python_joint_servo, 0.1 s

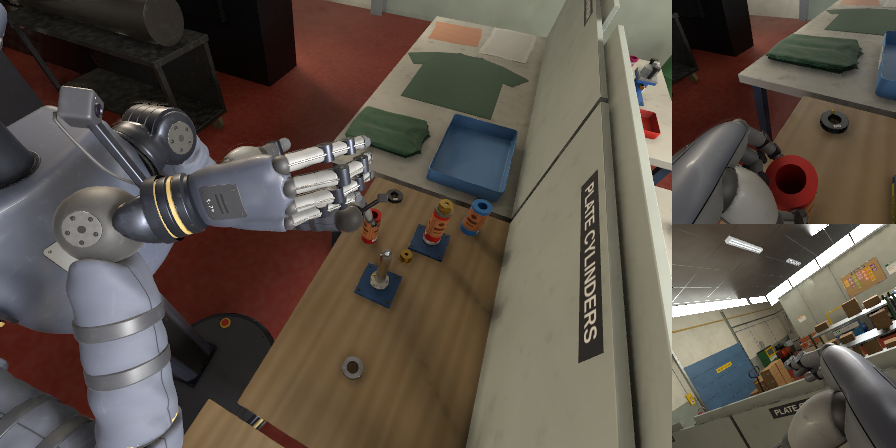R joints 74 6 -44 126 16 -81 111, 455 115 698, 32 93 -18, 89 -23 38, 96, tips 15 -12 123, 21 106 124, 4 106 125, -13 107 122, -28 104 102. L joints 7 15 10 94 -34 -93 123, 464 522 122, 44 34 -83, 60 -80 0, 32, tips 14 -14 124, 15 -79 125, 6 -44 67, -10 -40 59, -21 -40 53. Torso joints 835. Base. Camera 569 -141 918, -20 58 -79, 94 35 2
right.servo_j([1.290, 0.103, -0.767, 2.194, 0.283, -1.406, 1.933])
right.gripper.move(0.096)
right.move_thumb(0.015, -0.012, 0.123)
right.move_index(0.021, 0.106, 0.124)
right.move_middle(0.004, 0.106, 0.125)
right.move_ring(-0.013, 0.107, 0.122)
right.move_little(-0.028, 0.104, 0.102)
left.servo_j([0.123, 0.267, 0.168, 1.641, -0.593, -1.625, 2.145])
left.gripper.move(0.032)
left.move_thumb(0.014, -0.014, 0.124)
left.move_index(0.015, -0.079, 0.125)
left.move_middle(0.006, -0.044, 0.067)
left.move_ring(-0.010, -0.040, 0.059)
left.move_little(-0.021, -0.040, 0.053)
torso.move(0.835)
base.move(0.000, 0.000, 0.000)

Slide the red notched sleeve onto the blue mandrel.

right.servo_j([1.290, 0.103, -0.767, 2.195, 0.283, -1.407, 1.934])
left.servo_j([0.113, 0.273, 0.169, 1.657, -0.581, -1.618, 2.128])
left.gripper.move(0.017)
left.move_thumb(0.016, -0.030, 0.122)
left.move_index(0.016, -0.064, 0.123)
left.move_middle(0.006, -0.044, 0.064)
left.move_ring(-0.010, -0.041, 0.057)
left.move_little(-0.021, -0.041, 0.052)
